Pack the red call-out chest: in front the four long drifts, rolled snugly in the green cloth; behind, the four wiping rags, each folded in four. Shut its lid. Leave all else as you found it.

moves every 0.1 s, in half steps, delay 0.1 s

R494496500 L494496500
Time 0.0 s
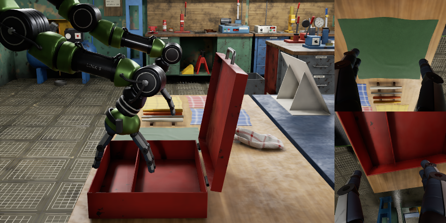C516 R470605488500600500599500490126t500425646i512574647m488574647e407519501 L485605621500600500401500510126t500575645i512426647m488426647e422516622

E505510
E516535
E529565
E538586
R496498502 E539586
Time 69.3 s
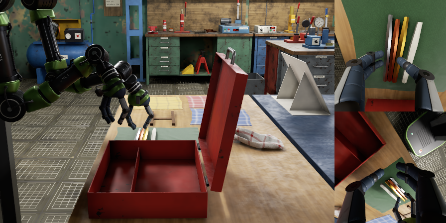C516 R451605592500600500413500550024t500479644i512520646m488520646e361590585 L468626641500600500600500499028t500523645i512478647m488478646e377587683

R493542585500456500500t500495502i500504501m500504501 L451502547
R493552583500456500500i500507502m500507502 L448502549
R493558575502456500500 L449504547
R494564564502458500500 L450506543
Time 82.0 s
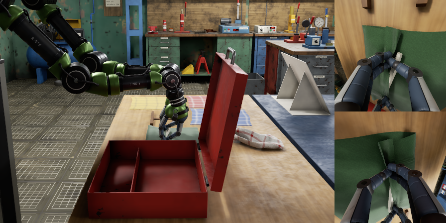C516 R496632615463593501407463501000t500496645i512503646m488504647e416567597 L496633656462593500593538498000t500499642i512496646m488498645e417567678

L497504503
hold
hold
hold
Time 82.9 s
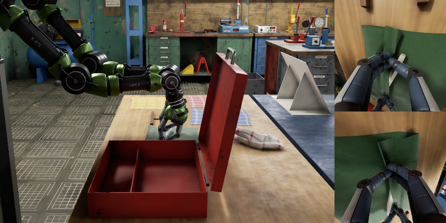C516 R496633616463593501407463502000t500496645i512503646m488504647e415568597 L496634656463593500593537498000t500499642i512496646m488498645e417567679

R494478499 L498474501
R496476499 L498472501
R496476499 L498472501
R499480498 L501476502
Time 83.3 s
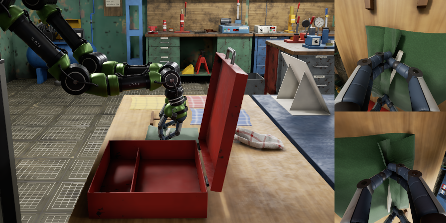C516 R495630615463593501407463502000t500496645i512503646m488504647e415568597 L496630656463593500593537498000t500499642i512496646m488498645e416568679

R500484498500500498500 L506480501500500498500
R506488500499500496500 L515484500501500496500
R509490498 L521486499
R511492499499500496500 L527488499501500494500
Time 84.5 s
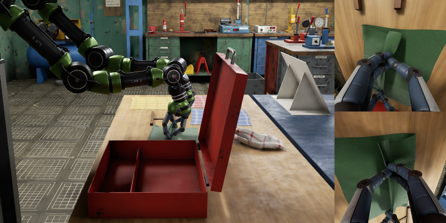C516 R500628615467595501405467501000t500496645i512503646m488504647e417567597 L507627655467595500595533498000t500499642i512496646m488501644e424560677

R502516499 L506518500
R500520500 L506522500
R500520500 L502526500
R500520500 L502524500
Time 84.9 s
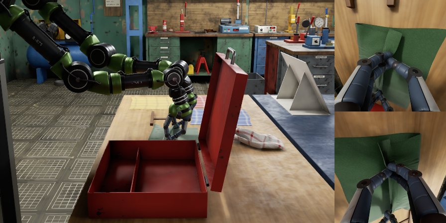C516 R502631615469595500405469501000t500496645i512503646m488504647e417566597 L509630655468595501595532498000t500498642i512495646m488502644e427557676

R500518500 L500520502
hold
L498506501499500498500
hold
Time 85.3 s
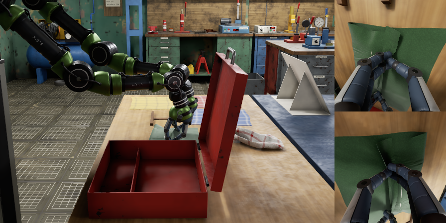C516 R502634615469595500405469501000t500496645i512503646m488504647e418566597 L510634655469595501595531498000t500498642i512495647m488502644e428555676

hold
hold
L494498500
R496498499 L490498499
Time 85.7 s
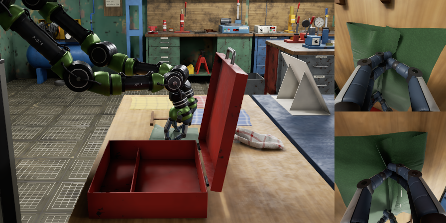C516 R502634615469595500405469501000t500496645i512503646m488504647e418566597 L509634655469595500595531498000t500498642i512495647m488502644e428556676

R496498501500500502500 L485498500501500502500
R494498500 L481496501
R494498500501500504500 L477498502501500504500
R492500500 L477498502
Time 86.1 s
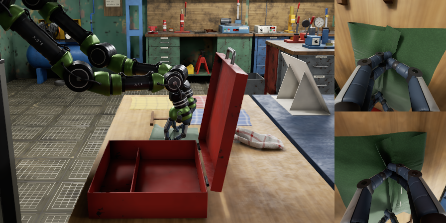C516 R502634615468595500405468501000t500496645i512503646m488504647e418566597 L508634655469595501595531498000t500498642i512495647m488502644e426558676

R492498500 L477498502499500504500
R490498499500500502500 L477498502
R490498499500500502500 L477498502499500504500
R488498499499500504500 L477498502
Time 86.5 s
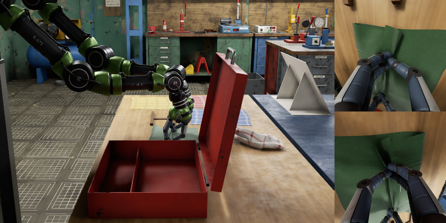C516 R501634615467594501406467501000t500496645i512503646m488504647e418566597 L505634655467594500594533498000t500498642i512495647m488502644e423561677

R488500499 L477498502501500504500
R488500499499500504500 L477500502
R485500500 L477498502
R484498500501500504500 L474498504499500504500
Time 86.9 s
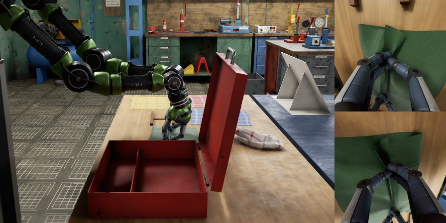C516 R499634615465594500406465501000t500496645i512503646m488504647e418566597 L502634655465594500594535499000t500498642i512495647m488502644e421563678

R482498499 L474498504
R482498499 L477498502499500504500
R484500500500500502500 L481500503
L485500502501500502500
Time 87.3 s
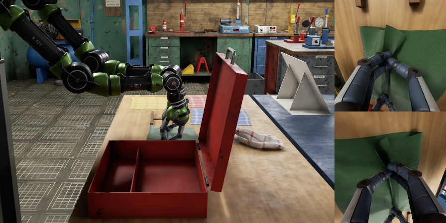C516 R497634615464593501407464501000t500496645i512503646m488504647e416567597 L498634656464593500593536498000t500498642i512495647m488502644e418566678

R490500499500500502500
hold
L494498500
hold
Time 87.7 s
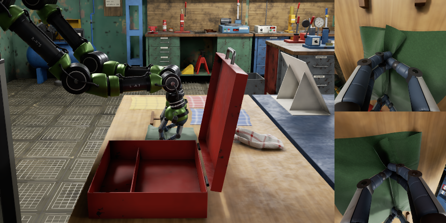C516 R496634615463593501407463501000t500496645i512503646m488504647e416568597 L497634656463593501593537499000t500498642i512495647m488502644e417567678

L496498501
hold
R498498500t500529481i500477487m500476486 Lt500479485i500523486m500515490
R500498498t500513491i500491494m500490493 L500498500t500494495i500510494m500502497
R502498499t500493499i500508499m500507499 L504498501t500513502i500494499m500487502
R506498500t500486501i500514500m500513500 L506498501t500519504i500488500m500482503
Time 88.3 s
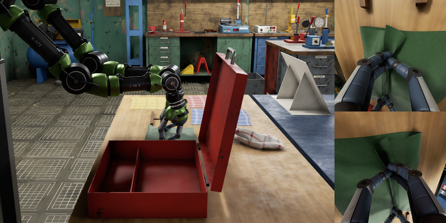C516 R496634615463593501407463501000t500496645i512503646m488504647e416568597 L496634656462593501593538499000t500499642i512495646m488501644e417567678

R508496500t500484502i500516501m500514501 L508496500t500520504i500487501m500483503
R510494501i500511501 L508496500t500513503m500488502
R510496501500500498500m500507501 L508496500500500498500m500492502
R508496500t500494501 L508496500i500499500m500495501
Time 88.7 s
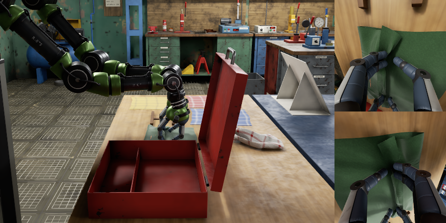C516 R497634615463593501407463501015t500484645i512517646m488516646e417566597 L498633656463593501593537499015t500517645i512484646m488486646e419565678

R508496500i500499500m500501500 L508496500499500498500m500496501
R506496500499500498500t500497501i500500501m500499500 L508494500499500498500t500502501
R504496499t500504499i500497499m500496499 Lm500501500
R502496500t500510497i500494498m500492498 L502496500500500498500
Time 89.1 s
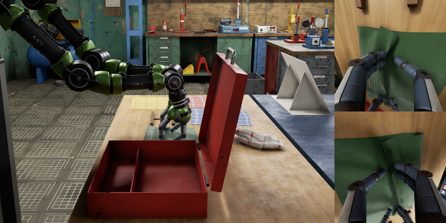C516 R499633615463593501407463501020t500481645i512518647m488519647e418565597 L499633656463593500593537499019t500518645i512483646m488481647e420564678

R500496500500500498500t500512496i500491497m500491497
Rt500497501i500501501m500502501 Lt500499500
hold
hold
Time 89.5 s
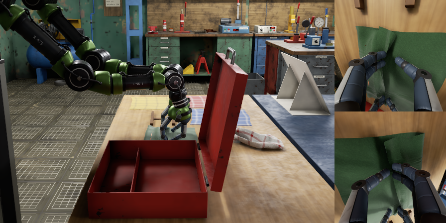C516 R499633615464593501407464501005t500490643i512512645m488512645e418565597 L500633656464593500593536499019t500519646i512483646m488483647e420564678

R500484500499500496500 L500484500499500496500
R504472501501500490500 L502472500499500489500
R510462501501500482500 L510460501499500481500
R518460501500500475500 L519460499500500475500
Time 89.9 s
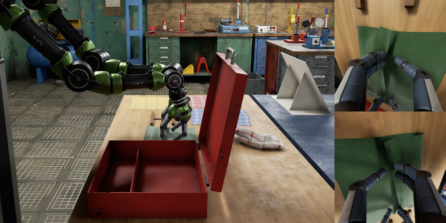C516 R500631615466594501406466501018t500482645i512517647m488517647e417566597 L500631656466594500594534499018t500518646i512483646m488483647e419565678

R531466500499500471500 L531466500501500471500
R544474499500500467500 L544474499500500467500
R558484498498500467500 L558484500500500467500
R566488498498500467500 L566488498498500467500
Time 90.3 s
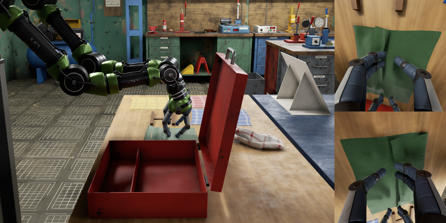C516 R505626615480598501402480501018t500482645i512517647m488517647e414569597 L505626656480598500598520499018t500518646i512483646m488483647e415569679

R564492500499500471500 L566492500499500471500
R556494500500500477500 L556494500500500477500
R535496499500500485500 L535496501500500485500
R516496500500500492500 L516498500500500492500
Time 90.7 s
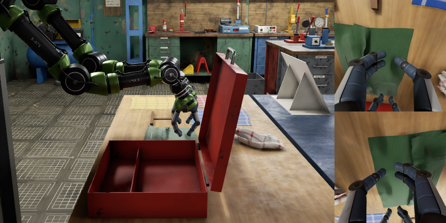C516 R516625615496600500400496501018t500482645i512517647m488517647e415568597 L516625656496600500600504498018t500518646i512483646m488483647e417567679

hold
R498498500
hold
hold
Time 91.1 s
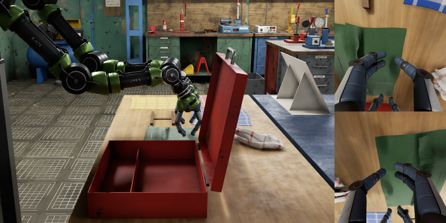C516 R518625615500600500400500501018t500482645i512517647m488517647e416568597 L519625656500600500600500499018t500518646i512483646m488483647e417567678

hold
R497496497 L493496496t500504500i500496500m500497500
R497496495 L485492492t500512500i500488500m500488500
R496494491 L476486488t500520500i500480500m500480500
R497494489 L471484484t500525500i500475500m500475500
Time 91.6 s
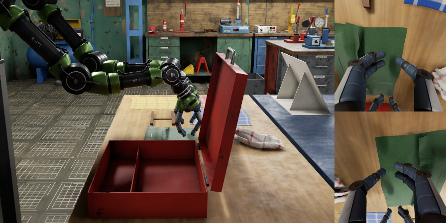C516 R518625615500600500400500501018t500482645i512517647m488517647e415568597 L518624655500600500600500498026t500522646i512479646m488479647e417567678

R495492486 L467482483t500527500i500473500m500473500
R495492486 L466482481
R497492487 L464484480m500489499
R497492487 L464486478
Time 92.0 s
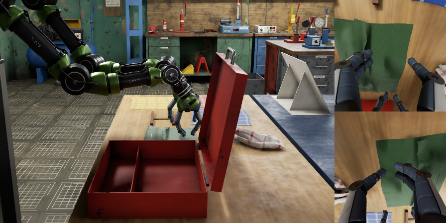C516 R518624613500600500400500501018t500482645i512517647m488517647e415568596 L514622653500600500600500499084t500552646i512450647m488450647e413570678

R497492489 L464488480
R497492489 L464492480t500500499
R497492489 L464492480
R497494489 L464494480
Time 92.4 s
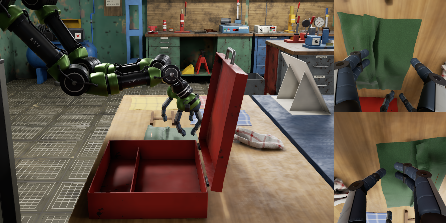C516 R518623611500600500400500501018t500482645i512517647m488517647e415569595 L508620649500600500600500498092t500555646i512446647m488446647e409573677

R497494489 L464496480
R496494491 L462498480
R496494491 L460500477
R496494493 L460500477500500498500
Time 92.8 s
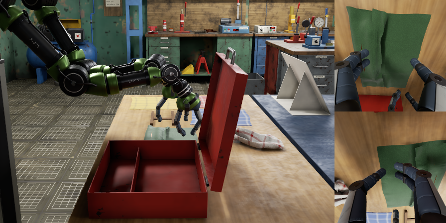C516 R518622609500600500400500501018t500482645i512517647m488517647e414569594 L502620646500600500600500498091t500555645i512446647m488446646e404576677

R498496493 L458502477
R498496493 L458504477
R498496493 L460504477
R496494493 L460506479
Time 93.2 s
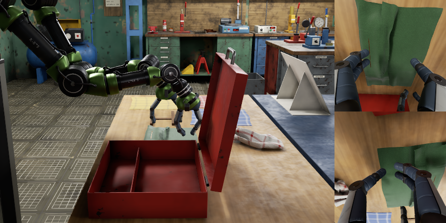C516 R517622608500600500400500501018t500482645i512517647m488517647e414569594 L496620642501600500600499498091t500555645i512446647m488446646e399578676

R496494493 L462504480
R496496491 L463506484500500498500
R496496491 L467506485
R496498491 L470510488
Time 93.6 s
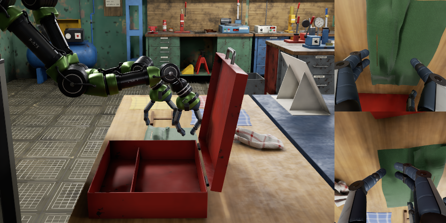C516 R517621606500600500400500501018t500482645i512517647m488517647e414570593 L490621639501600500600499499091t500555645i512446647m488446646e395580676

R496498493 L473518491
R496500493 L477526494
R496498493 L481528495
L484524498
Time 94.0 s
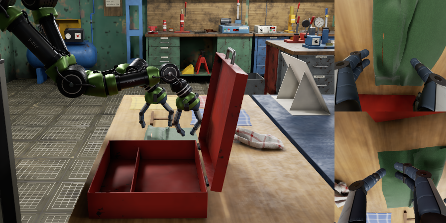C516 R517621605500600500400500501018t500482645i512517647m488517647e414570593 L486624637502600500600498498091t500555645i512446647m488446646e392582677

L490514499
R498498500
L498502501
hold
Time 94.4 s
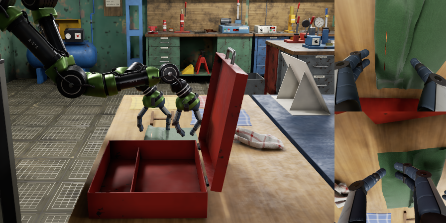C516 R517621604500600500400500501018t500482645i512517647m488517647e413570592 L484627637502600500600498498091t500555645i512446647m488446646e390583677

hold
hold
L498502500
L498508500
L498516500
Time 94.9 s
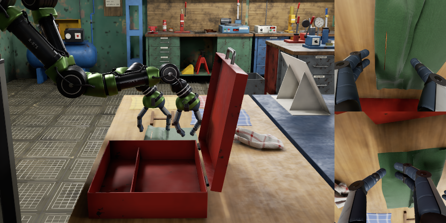C516 R517621604500600500400500501018t500482645i512517647m488517647e413570592 L484627637502600500600498498091t500555645i512446647m488446646e390583677

L498522501
L498526501
L498526501
L498524500
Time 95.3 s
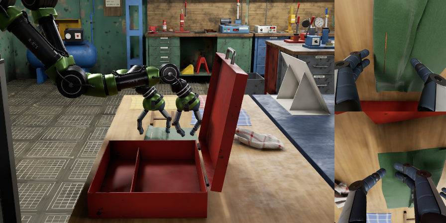C516 R517621604500600500400500501018t500482645i512517647m488517647e413570592 L484630637502600500600498498091t500555645i512446647m488446646e390583677

L498518500
hold
L498504501
hold
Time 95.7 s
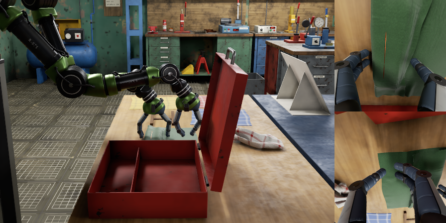C516 R517621604500600500400500501018t500482645i512517647m488517647e413570592 L484634637502600500600498498091t500555645i512446647m488446646e389583678

hold
hold
Lt500495500i500504500m500505500
Lt500487500i500512500m500512500
Lt500487500m500512500
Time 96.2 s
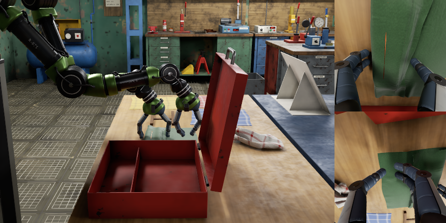C516 R517621604500600500400500501018t500482645i512517647m488517647e413570592 L484634637502600500600498498090t500554645i512447647m488447646e389583678

Lt500487500i500512500m500512500
Lt500488500i500512500m500512500
Lt500495500i500512500m500512500
Lt500497500i500501500m500502500
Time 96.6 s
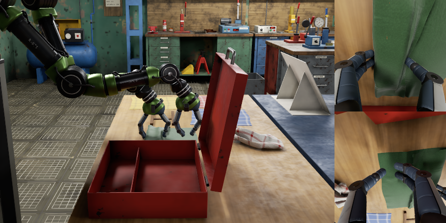C516 R517621604500600500400500501018t500482645i512517647m488517647e413570592 L484634637502600500600498498066t500541645i512458647m488458647e389583678

Lt500491499i500505499m500505499
Lt500485498i500508499m500509499
Lt500484498i500510499m500511499
hold
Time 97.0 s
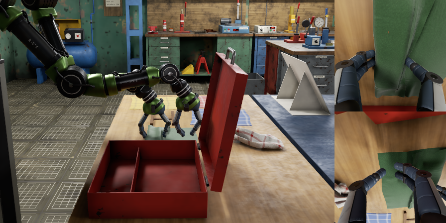C516 R517621604500600500400500501018t500482645i512517647m488517647e413570592 L484634637502600500600498498064t500540645i512460647m488460647e389583678

Li500511499
Lt500485498
hold
Lm500511499
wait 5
L496502501499500498500
L496500501499500496500
L496498501500500492500
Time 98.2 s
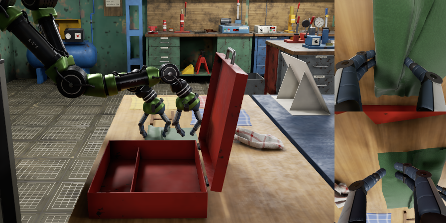C516 R517621604500600500400500501018t500482645i512517647m488517647e413570592 L485634637502600500600498498062t500539645i512460647m488460647e389583678

L494498500499500489500
L494498500499500487500t500487498i500509499m500509499
L494498500500500485500t500492499i500506500m500506500
L494498500500500485500t500493500i500504500m500504500
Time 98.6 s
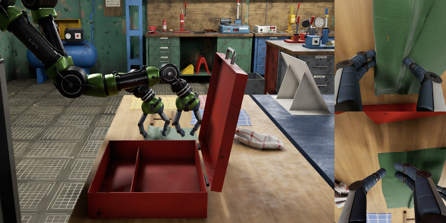C516 R517621604500600500400500501018t500482645i512517647m488517647e413570592 L484633637507600499600493498060t500538645i512461647m488461646e387584679

L494498500500500485500i500505500
L494498500500500485500t500493499m500505499
L494498500502500486500t500492499i500506500m500506500
L494498500502500486500t500491498i500507499m500507499
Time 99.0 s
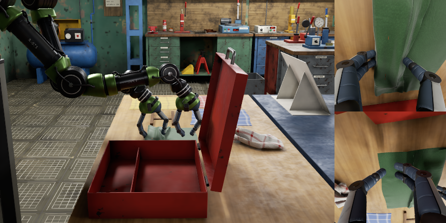C516 R517621604500600500400500501018t500482645i512517647m488517647e413570592 L484632637515599499599485498059t500537646i512461647m488461646e383585680

L494498500500500485500t500491498i500508499m500507499
L494498500500500485500t500491499i500509499m500508499
L494496500500500485500t500492499i500509499m500509499
L494496499499500487500t500492499i500509499m500509499
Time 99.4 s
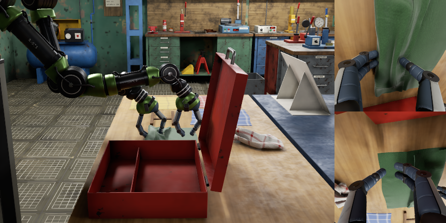C516 R517621604500600500400500501018t500482645i512517647m488517647e413570592 L483632637522597499597478499045t500528644i512467646m488466646e379587682

L496496499501500490500t500493499i500508499m500509499
L498498501t500497500i500505500m500506500
Lt500500501m500503501
hold
